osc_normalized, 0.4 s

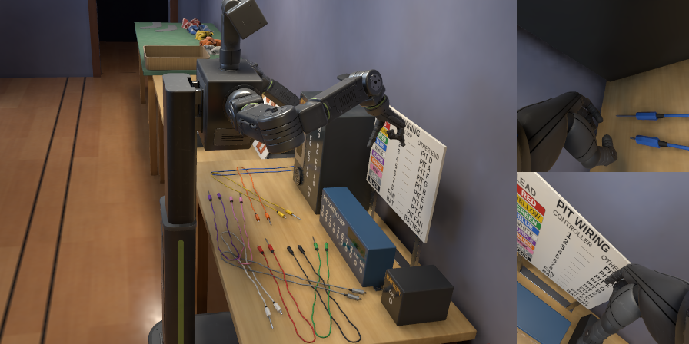R 434 -367 435, 0 0 -100, 100 0 0, 61, tips 13 -11 103, 13 89 104, 5 36 63, -8 33 56, -18 33 50. L 537 437 58, 10 17 -98, -72 69 5, 13, tips 14 -22 91, 14 -57 92, 5 -36 62, -8 -34 55, -18 -33 50. Base. Camera -257 -1686 994, 22 88 -42, 97 -22 5

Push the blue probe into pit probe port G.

[0.000, 0.000, 0.000, 0.000, 0.000, 0.000, -0.51, 0.000, 0.000, 0.000, 0.000, 0.000, 0.000, 0.000, 0.000, 0.000, 0.000, 0.000, 0.000, 0.000, 0.000, 0.000, 0.021, -0.010, -0.078, 0.017, -0.061, -0.099, 0.68, 0.000, 0.000, 0.000, 0.000, 0.000, 0.000, 0.000, 0.000, 0.000, 0.000, 0.000, 0.000, 0.000, 0.000, 0.000, 0.000, 0.000, 0.000]
